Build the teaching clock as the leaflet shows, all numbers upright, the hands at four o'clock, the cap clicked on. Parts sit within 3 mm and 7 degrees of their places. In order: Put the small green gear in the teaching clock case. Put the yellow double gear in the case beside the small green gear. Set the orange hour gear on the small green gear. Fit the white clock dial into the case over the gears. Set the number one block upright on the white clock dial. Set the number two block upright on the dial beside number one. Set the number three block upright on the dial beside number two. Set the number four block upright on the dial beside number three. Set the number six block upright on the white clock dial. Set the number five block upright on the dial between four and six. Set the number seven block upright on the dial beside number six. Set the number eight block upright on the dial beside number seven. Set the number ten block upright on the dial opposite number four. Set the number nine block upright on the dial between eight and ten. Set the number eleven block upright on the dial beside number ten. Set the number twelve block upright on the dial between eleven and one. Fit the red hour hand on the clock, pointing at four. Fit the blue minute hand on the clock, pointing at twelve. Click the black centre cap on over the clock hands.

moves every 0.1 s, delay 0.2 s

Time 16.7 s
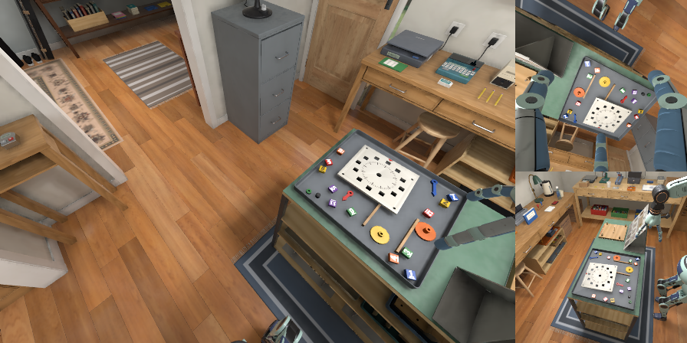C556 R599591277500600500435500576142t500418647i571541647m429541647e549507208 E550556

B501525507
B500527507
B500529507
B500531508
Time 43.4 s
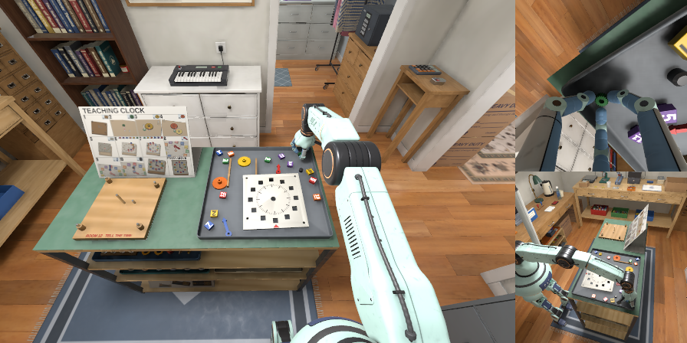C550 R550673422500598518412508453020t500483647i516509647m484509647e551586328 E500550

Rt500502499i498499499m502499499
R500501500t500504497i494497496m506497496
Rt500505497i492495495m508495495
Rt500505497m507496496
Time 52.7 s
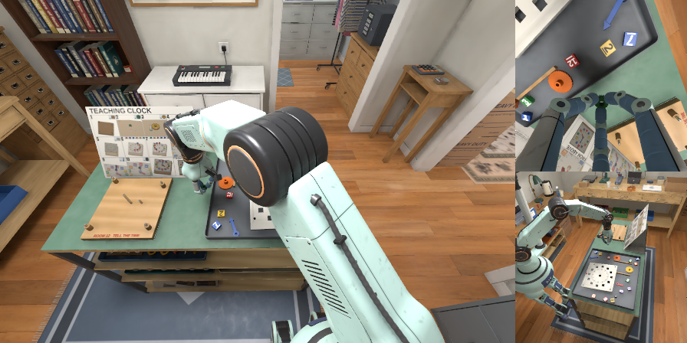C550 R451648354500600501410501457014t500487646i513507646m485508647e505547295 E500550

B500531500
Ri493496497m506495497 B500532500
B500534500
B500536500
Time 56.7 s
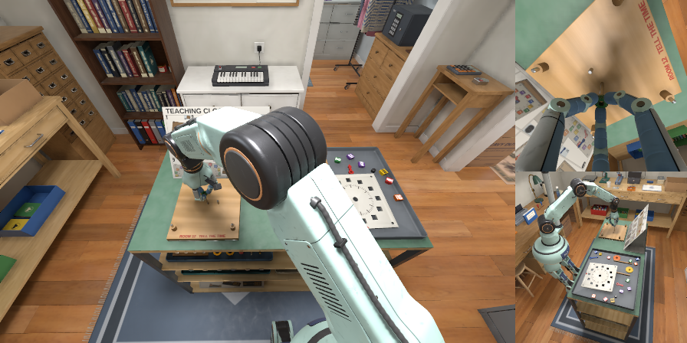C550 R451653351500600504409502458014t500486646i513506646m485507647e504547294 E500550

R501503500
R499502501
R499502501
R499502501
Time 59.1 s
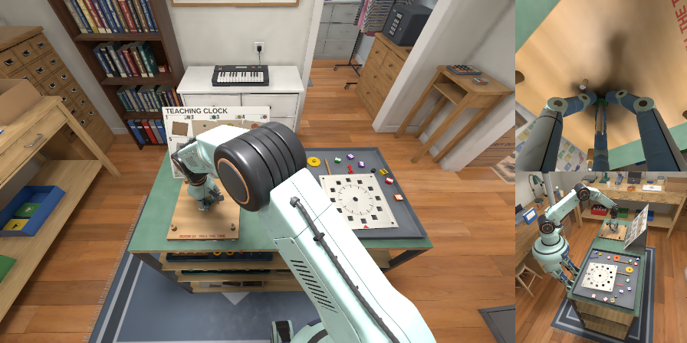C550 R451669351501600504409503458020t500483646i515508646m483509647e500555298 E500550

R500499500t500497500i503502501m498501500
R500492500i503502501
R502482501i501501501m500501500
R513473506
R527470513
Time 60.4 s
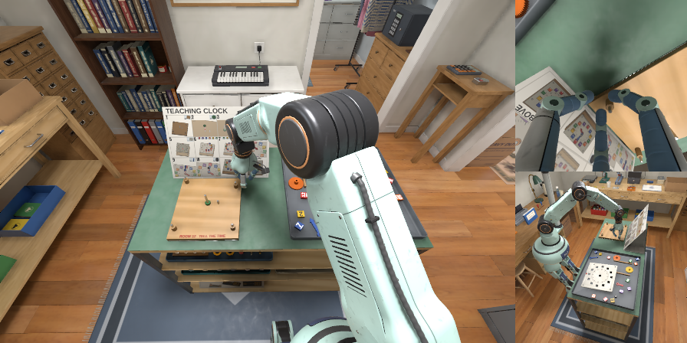C550 R490657371500600503410501456027t500479646i518510647m481511647e521545304 E500550

R557500528499499499500
R558500529
R558500529
R557500528500500500500
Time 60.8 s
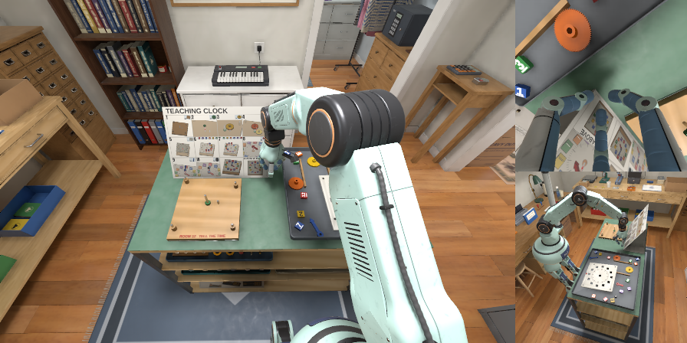C550 R515657384500600502411501455027t500479646i518510647m481511647e533548310 E500550

R556500528
R557500529500499500500
R557500528499499499500
R554501527
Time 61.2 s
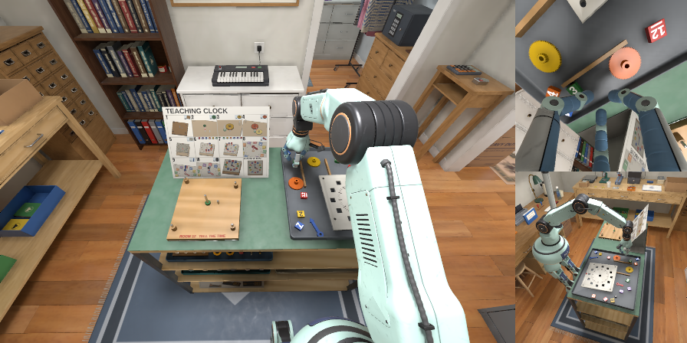C550 R540657397500600501411500455027t500479646i518510647m481511647e545555316 E500550

R546508523
R534514517
R517516509
R506515504
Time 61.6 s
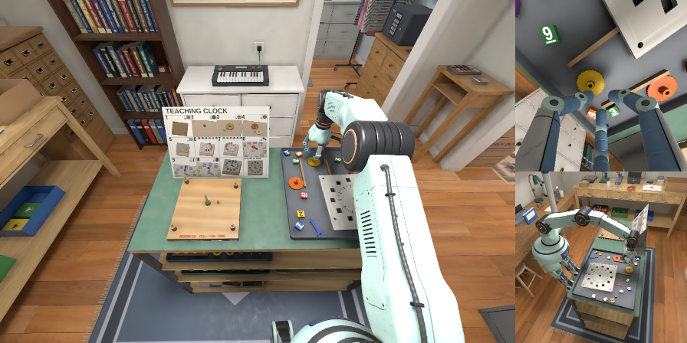C550 R562659407500600500411500454027t500479646i518510647m481511647e556570323 E500550

R501508501
R500502500
hold
hold
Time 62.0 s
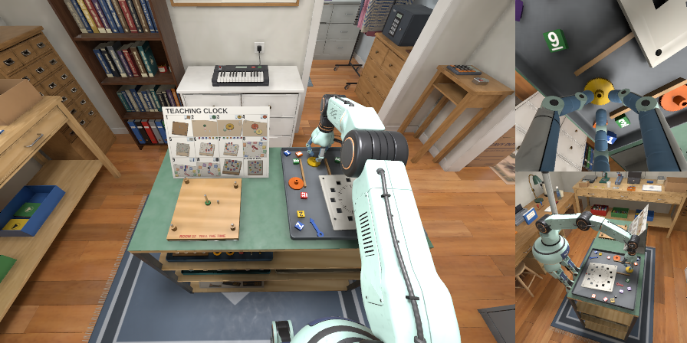C550 R565664409500600500411500454027t500479646i518510647m481511647e559577325 E500550

hold
hold
R498503503500501501500
R497507506500503501500
R498514505
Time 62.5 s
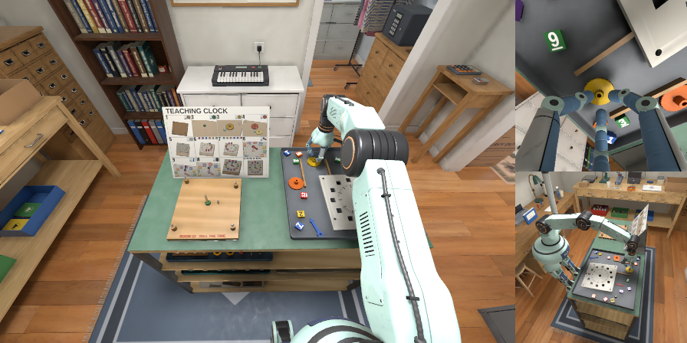C550 R565664409500600500411500454027t500479646i518510647m481511647e558576325 E500550

R499518502
R500515500
R500509500
R500504500
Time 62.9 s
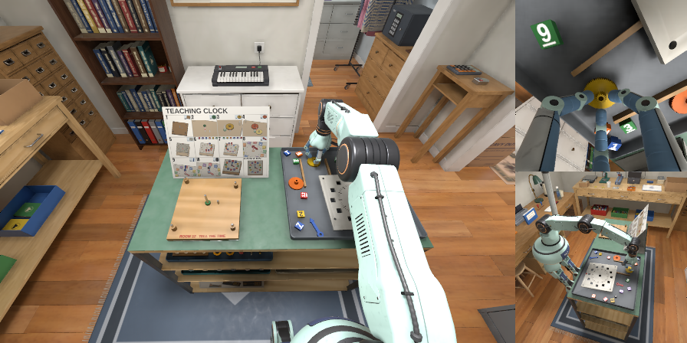C550 R564670411500600500410500456027t500479646i518510647m481511647e558583327 E500550

hold
hold
Rt500505500i495498500m504497500
hold
Rt500505500i495497500m504497500
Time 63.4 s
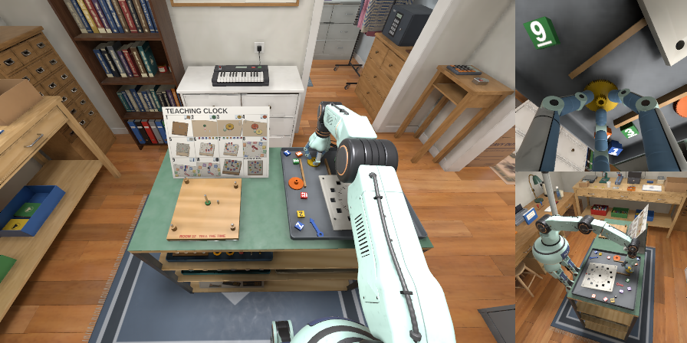C550 R564672411500600500410500456027t500479646i518510647m481511647e558584327 E500550

Rt500505500i495497500m505498500
Rt500505500i495497500m505498500
Rt500505500i495497500m505498500
Rt500499500i499499499m505497500
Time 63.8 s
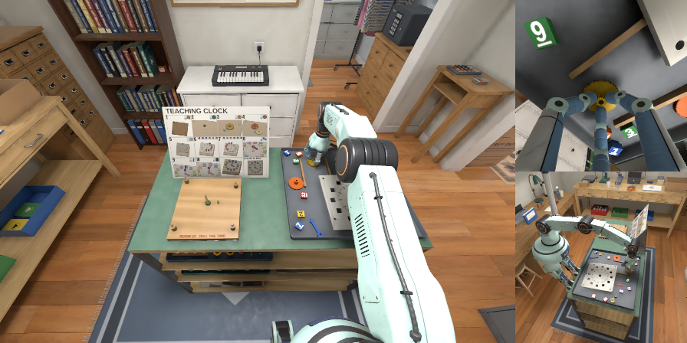C550 R564672411500600500410500456015t500485647i513508647m486508647e558584327 E500550

Rt500503498i495497497m503498498
Rt500506497i491495495m507496496
R500501500t500506498i493496497m504498497
hold
Rm504497497
Rm505497497
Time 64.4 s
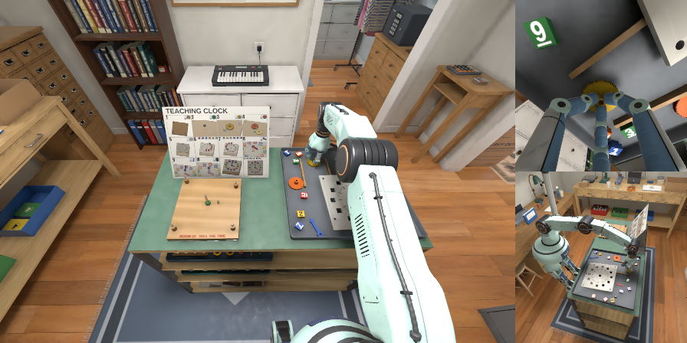C550 R564672411500600500410500456010t500487647i511507647m489507647e558584327 E500550

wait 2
R500493500
R499483499
R496468497
R489457494
R472467485
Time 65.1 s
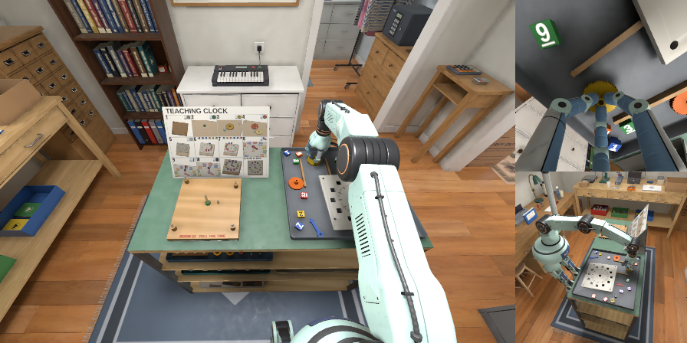C550 R564668410500600500410500456010t500487647i511507647m489506646e558582327 E500550

R455481475499499500500
R448492471499498500500
R445497469500498500500t500505497i494495496
R446500469500498500500t500506497i493494496m506497497
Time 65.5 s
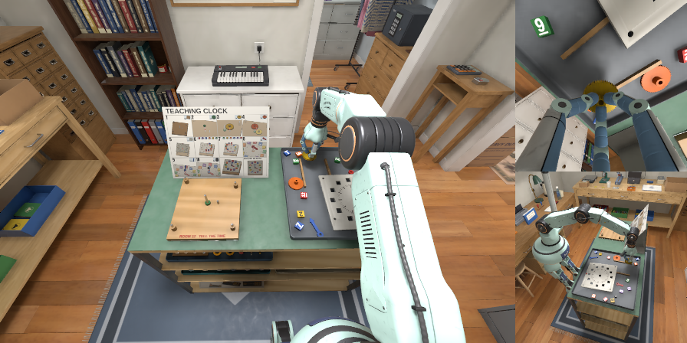C550 R555655406500600501410500456010t500487647i511507647m489506646e552564321 E500550

R447500470499498500500i492494496m507496497
R447500471499498500500
R446499470i493495496m505497497
R446499470500498501500t500505498m505497498
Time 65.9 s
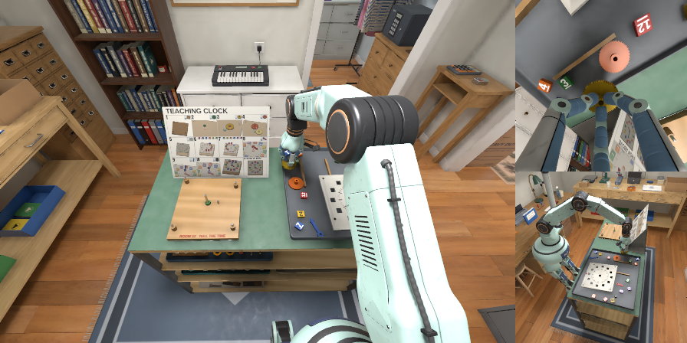C550 R529654390500600501412500453010t500487647i511506647m489507646e541551314 E500550

R447500470i494496496
R447500470499498500500i494496497m504497498
R445500469499498500500i495496497
R446500470
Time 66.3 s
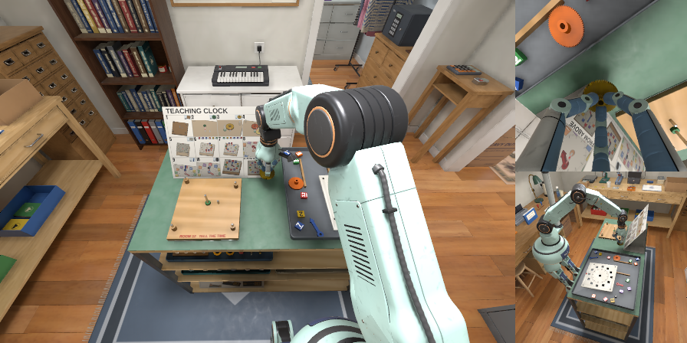C550 R505654377500600501413500451010t500487647i511506647m489506647e530545307 E500550

R445500470500499501500
R447500470500498501500
R447501470499498501500
R456506476499498500500
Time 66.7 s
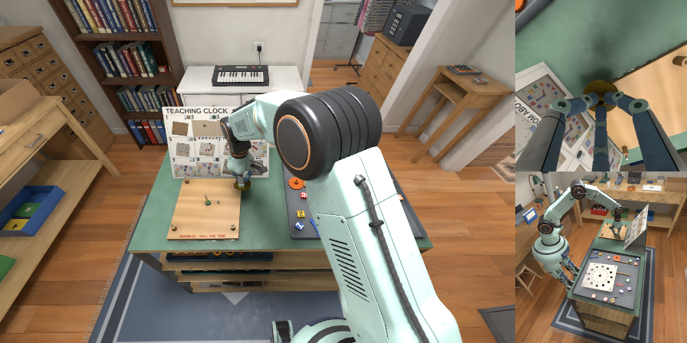C550 R482654363500600501414501449010t500487647i511506647m489506647e519543301 E500550

R468511482
R482513490
R493513496500500501500
R499508500
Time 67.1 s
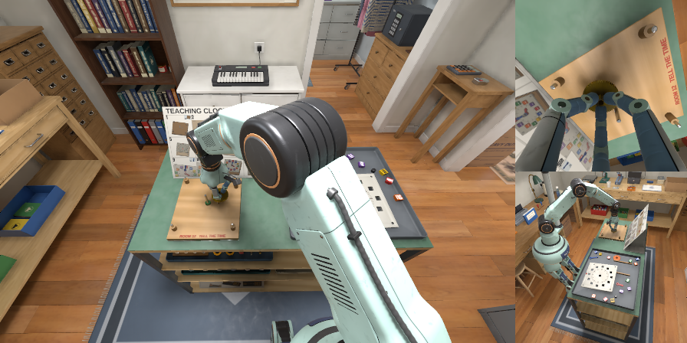C550 R463656352501600500415501447010t500487647i511506647m489506647e509545297 E500550

hold
hold
hold
R501502500
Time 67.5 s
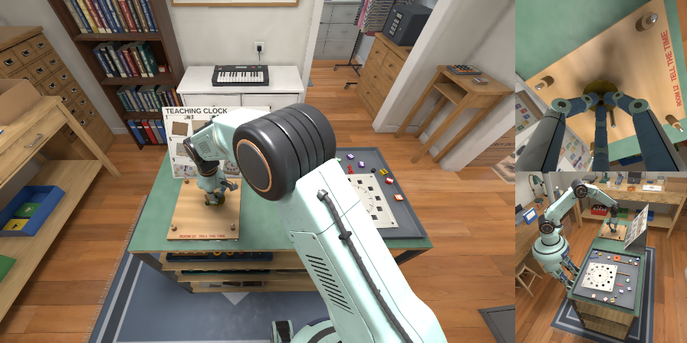C550 R461660351500600500415500447010t500487647i511506647m489506647e507547297 E500550

R501504499
R501504499499500500500
R500502500
R499502501
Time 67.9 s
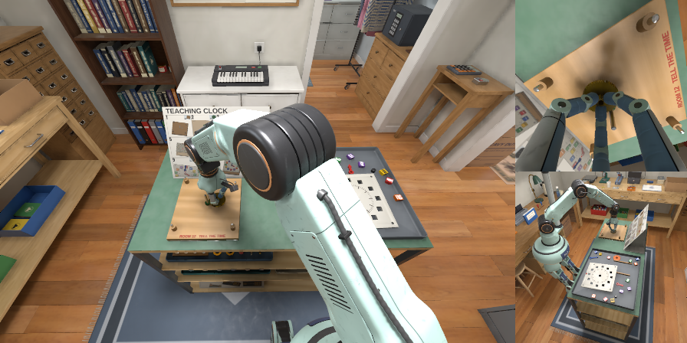C550 R461661351500600500415500447010t500487647i511506647m489506647e507547297 E500550

R499502501
R499502500
R500503500
R500506500m505498497
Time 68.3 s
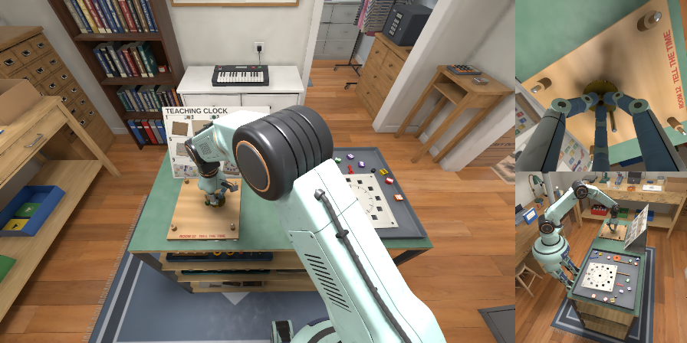C550 R461662351500600499415499447010t500487647i511506647m489506647e507548298 E500550

R500508500
R500509500
R500509500
R500506500
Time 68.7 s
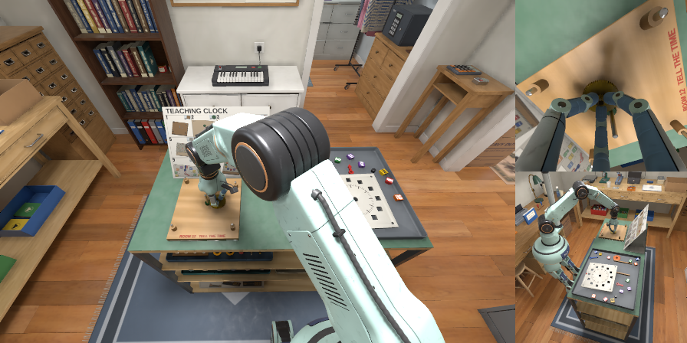C550 R461665351500600499415499447010t500487647i511506647m489507646e506550299 E500550

hold
hold
Rt500504499i496497498m503498499
Rt500501499i499499499m501499499
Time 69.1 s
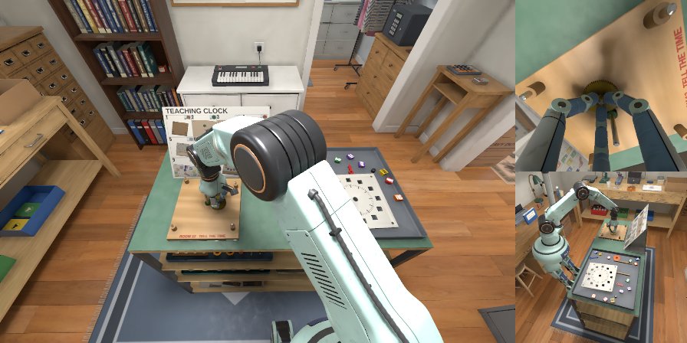C550 R461667351500600499415499447010t500487647i511506647m489507646e506551299 E500550

Rt500499500i501501500m499501500
Rt500497500i503502500m497502500
Rt500495500i504502500m496503500
Rt500493500i506503500m494503500
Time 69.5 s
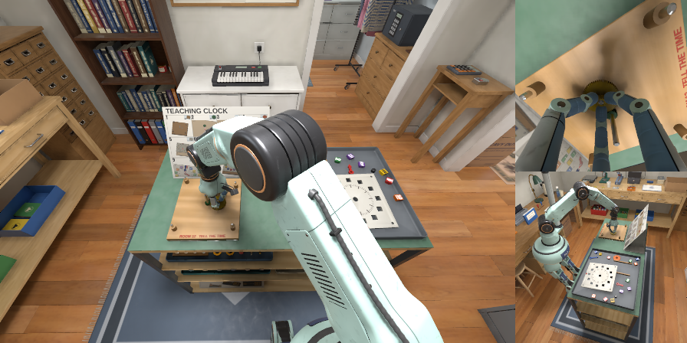C550 R461667351500600499415499447013t500486647i513507647m488507647e506551299 E500550

Rt500495499i504503499m496502500
hold
R500499500t500499500i502501500m498501500
R500492500
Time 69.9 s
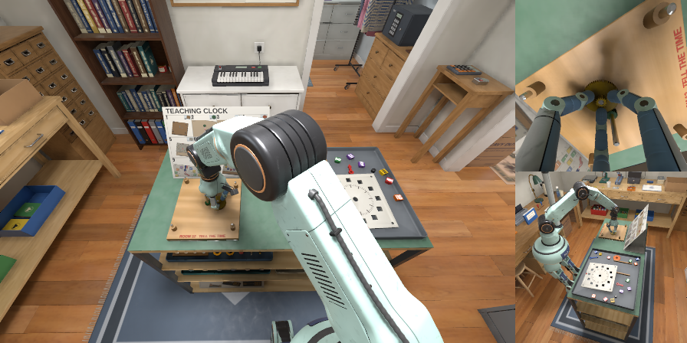C550 R461667351500600499415499447025t500479647i517510647m483510647e506551299 E500550

R503484501i501500500m499500500
R517480505
R534481511
R548488516
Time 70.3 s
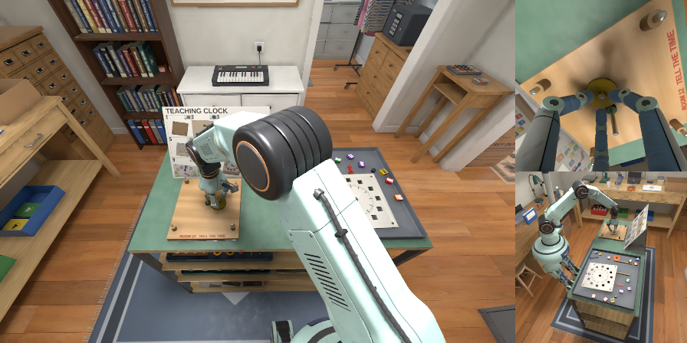C550 R462662352500600499415499447027t500479647i519511647m482511647e507549298 E500550

R555497519
R557500519
R557500519
R559500520
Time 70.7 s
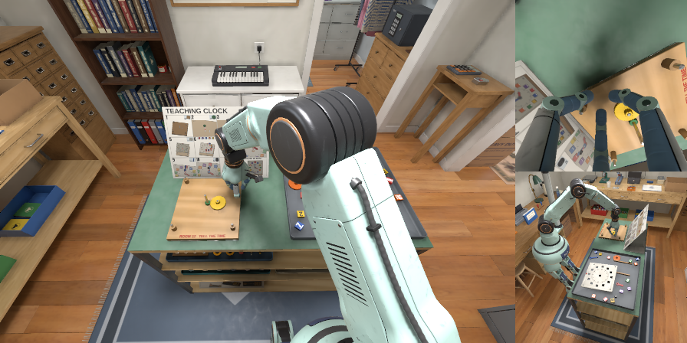C550 R483658359499600499415499447027t500479647i519511647m482511647e518543300 E500550

R559501520501499499500
R559501520
R559500519
R556500519
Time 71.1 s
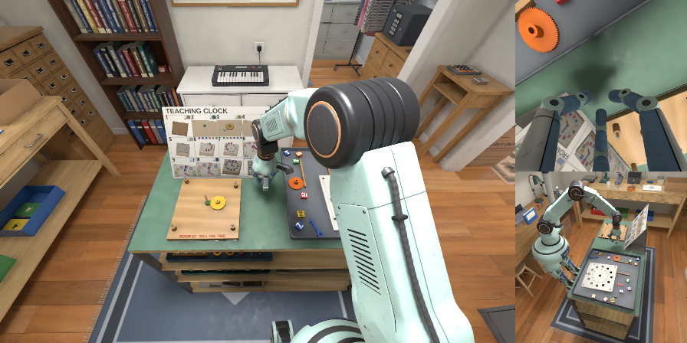C550 R509658368500600500416499446027t500479647i519511647m482511647e530541303 E500550

R555501519
R545508515
R532515511
R516516506
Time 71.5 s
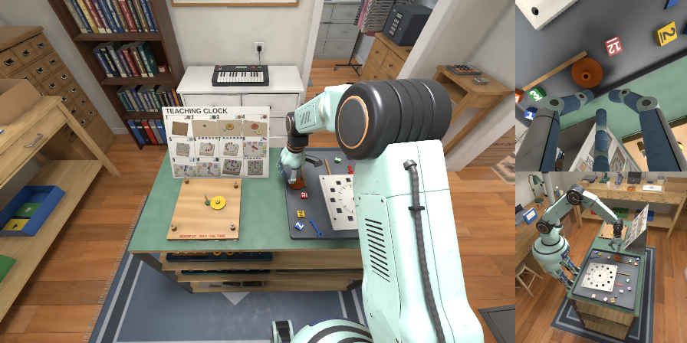C550 R531658376499600500416499446027t500479647i519511647m482511647e542542307 E500550

R505513502
R501507500
R500502500
hold
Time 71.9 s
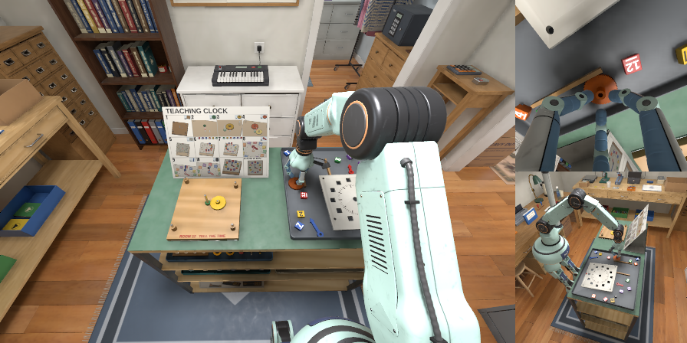C550 R540665379500600500416500446027t500479647i519511647m481511647e546547311 E500550

hold
R500507500
R500513501
R500514501500501500500
R500512500
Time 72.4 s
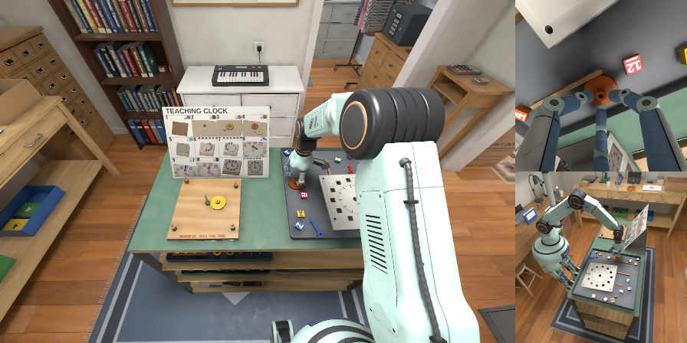C550 R540666379500600500416500446027t500479647i519511647m481511647e546548312 E500550

R500507500
hold
hold
Rt500505500i496498500m504498500
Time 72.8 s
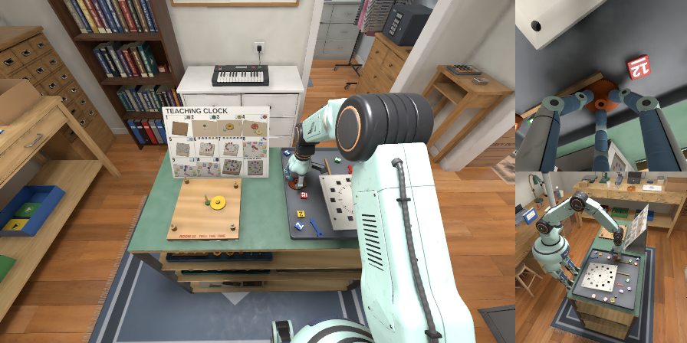C550 R540671379500600500415500447027t500479647i519511647m481511647e546550314 E500550

hold
Rt500506500i496498500m504498500
Rt500506500i495498500m504497500
Rt500505500i496498500m504497500
Ri495497500m504497500
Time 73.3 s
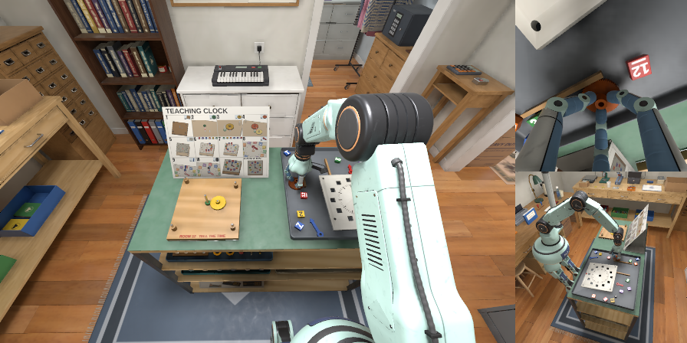C550 R540671379500600500415500447020t500483647i516509647m484509647e546550314 E500550

Rt500503499i497498499m502499499
Rt500506497i493496496m506497496
Rt500509495i489493493m510495494
Rt500510495i488493493m511494494
hold
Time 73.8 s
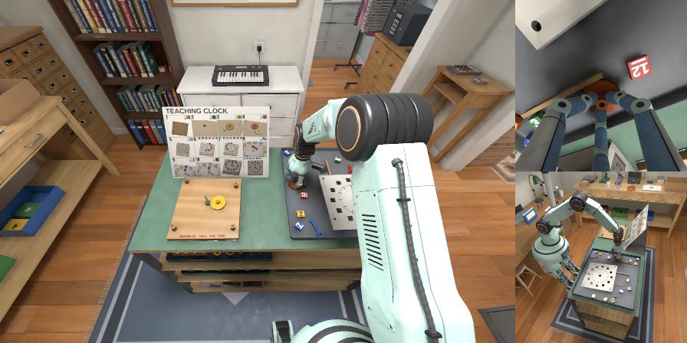C550 R540671379500600500415500447014t500486647i513508647m487507647e546550314 E500550

hold
R500493500i489493494
R500483500
R500468499
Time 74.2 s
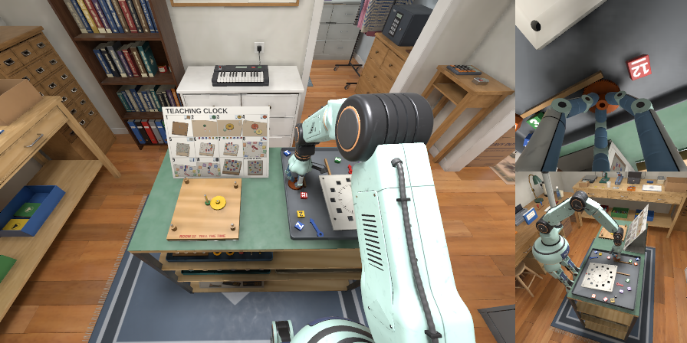C550 R540671379500600500415500447012t500487647i513508647m487507646e546550314 E500550

R498456499
R488452496
R474454492500499500500
R459470488
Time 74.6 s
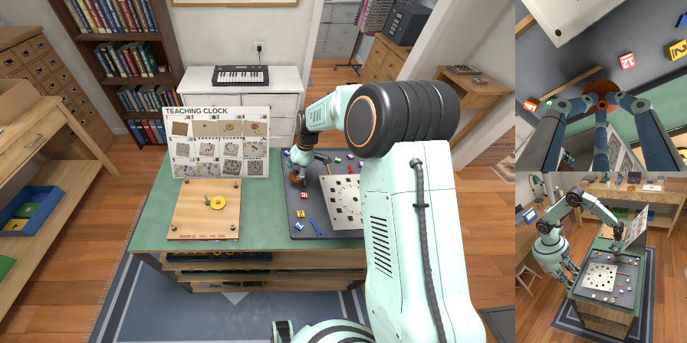C550 R539656378500600500415500447012t500487647i513508647m487507646e546543309 E500550

R448485485499499500500
R443495483
R443499483499499500500
R443500483t500508496i489492493m511495494
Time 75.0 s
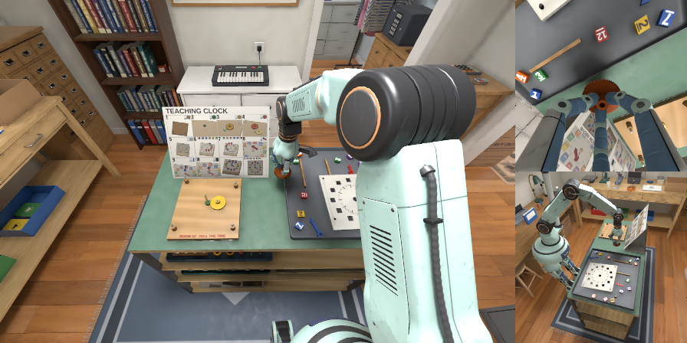C550 R523645374500600500416501446012t500487647i513508647m487507646e539536301 E500550

R443500484500498501500
R442500483
R444500483
R443500482499499501500
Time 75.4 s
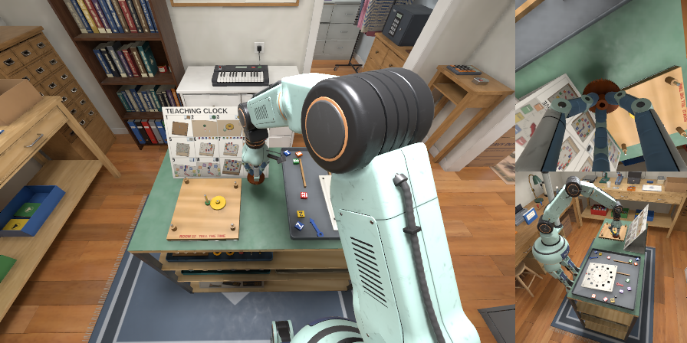C550 R497644366501600500417501444012t500487647i513508647m488507646e528536298 E500550

R443500483
R444500484500499500500
R446501484500499500500
R454506486
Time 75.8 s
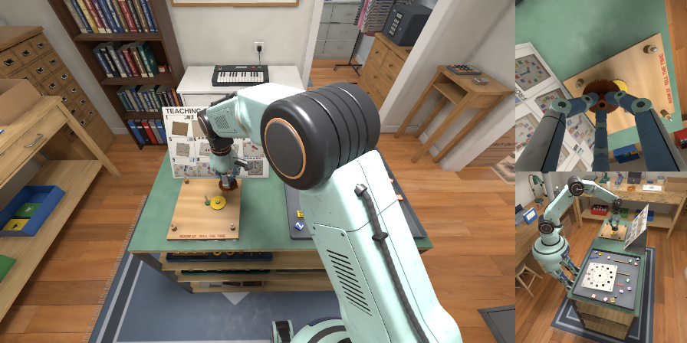C550 R469644357501600499418500443012t500487647i513508647m488507646e516539296 E500550

R467511490500499501500
R482513495m510496495
R494512499
R499508500
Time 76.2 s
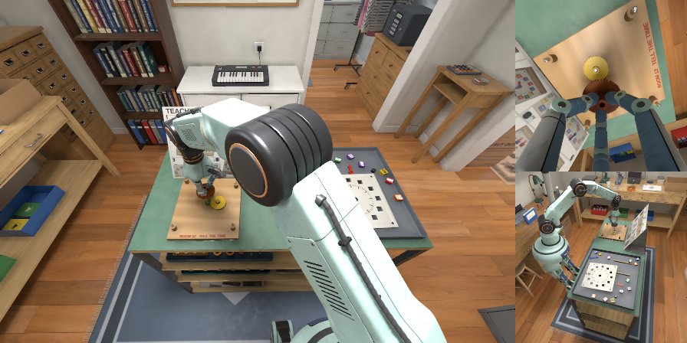C550 R452647352501600499419500442012t500487647i513508647m488507646e505546294 E500550

hold
hold
hold
R501502500500500499500
R501504500500500498500
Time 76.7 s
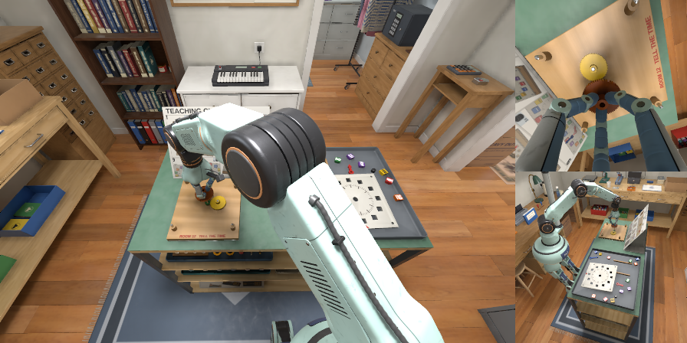C550 R451650351500600499419500442012t500487647i513508647m488507646e504548295 E500550

R500504501
R499503501
R499503500
hold
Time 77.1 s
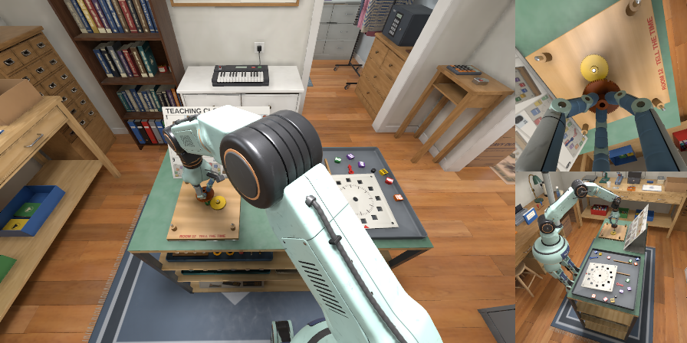C550 R451651352502600499419501442012t500487647i513508647m488507646e503549295 E500550

R500502500
R500504500
R500510500
R500516500
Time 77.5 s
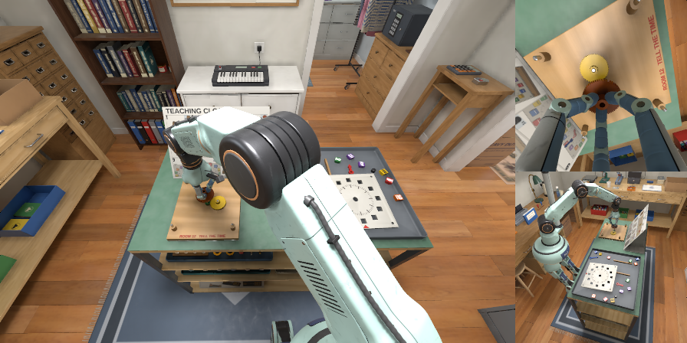C550 R451653352502600499419501442012t500487647i513508647m488507646e503549296 E500550

R500521500
R500523500
R500518500
R500511500
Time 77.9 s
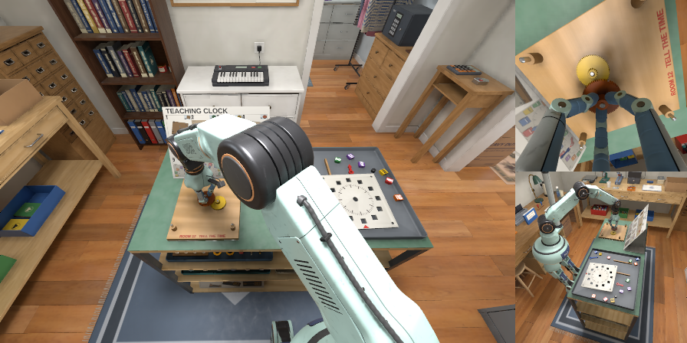C550 R451660352502600499419501442012t500487647i513508647m488507646e502552297 E500550

R500505500
hold
R500500500i488493493m509495496
hold
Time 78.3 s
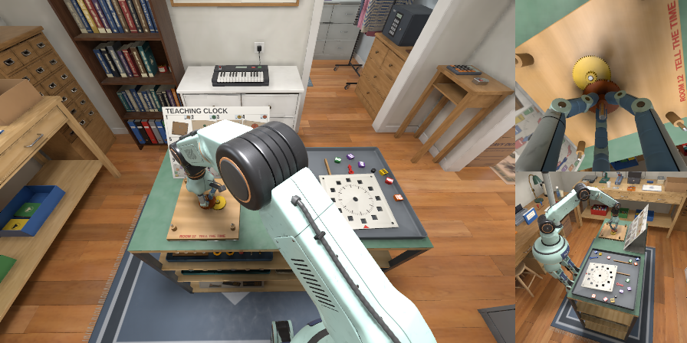C550 R451665352502600499419501442012t500487647i513508647m488507646e500555298 E500550

Rt500507497i491495495m507496497
Rt500502499i497498499m503499499
Rt500499500i501500500m500501500
Rt500497500i503501500m498502500
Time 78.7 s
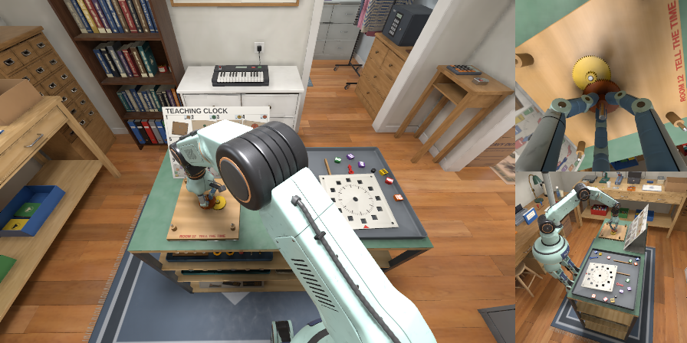C550 R451665352502600499419501442012t500487647i513508647m488507646e500555298 E500550

Rt500495500i504502500m496503500
Rt500493499i505503499m494503499
Rt500495500i502501500m496502500
hold
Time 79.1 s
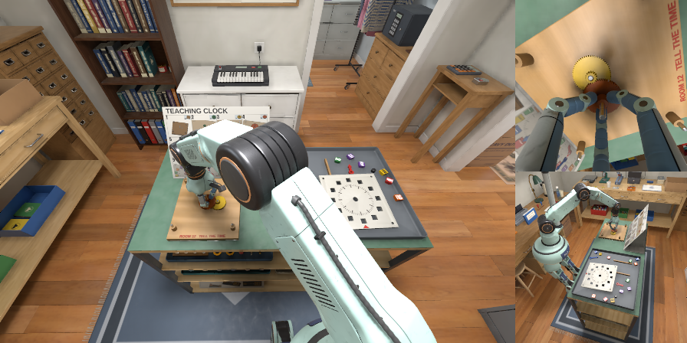C550 R451665352502600499419501442020t500483647i516509647m485509647e501555298 E500550

R500499500
R500491500
R501481500
R507467500
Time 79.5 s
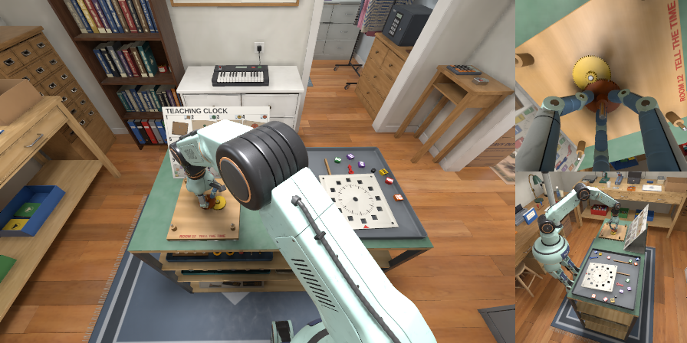C550 R451664352502600499419501442026t500479647i518510647m482511646e501555298 E500550

R516458500
R536466500
R554483501501501500500
R562494502
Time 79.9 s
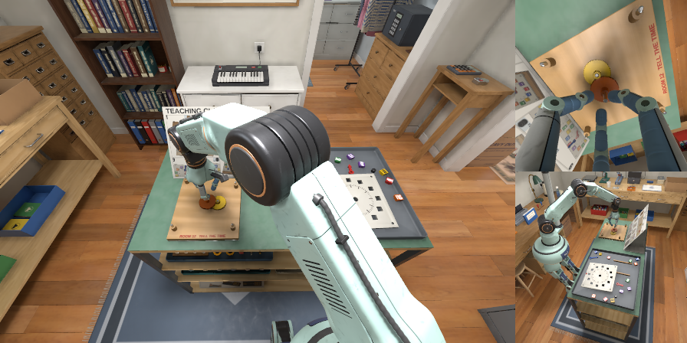C550 R456649352502600500419501442026t500479647i518510647m482511646e505547295 E500550

R563499502
R565500502501500500500
R564500501501501500500
R563500501501501499500
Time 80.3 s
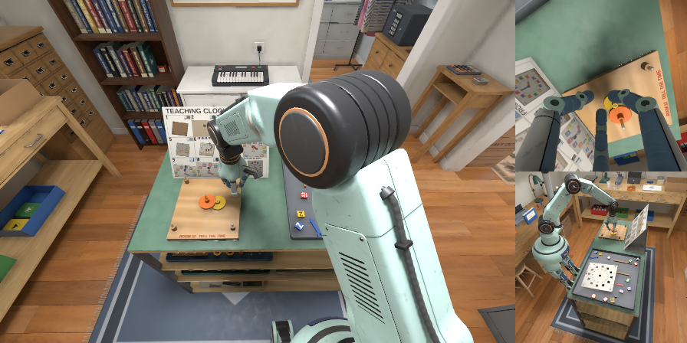C550 R480647353501600501418501442026t500479647i518510647m482511646e520535293 E500550

R564501502501501499500
R564500502
R562500501
R563500501501501500500
